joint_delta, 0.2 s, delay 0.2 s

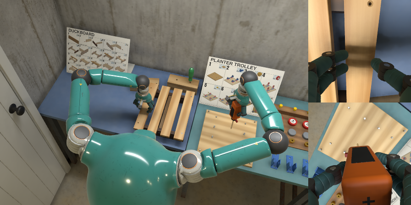R joints 100 90 -85 99 109 -92 -5, 423 -390 282, -2 1 -100, 83 56 -1, 35, tips 0 -23 143, 12 29 147, -12 29 147. L joints 90 47 -85 102 -90 76 163, 431 91 109, 1 0 -100, 1 100 0, 34, tips 0 26 146, 12 -25 147, -12 -25 147. Torso joints 489. Base. Camera -472 -227 1483, 56 16 -81, 27 -96 -1

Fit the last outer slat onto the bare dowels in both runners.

R500499500499500499500485t500536480i500469490m500467487 L465518537608464529587479t500486496i500512497m500511497 B500500500
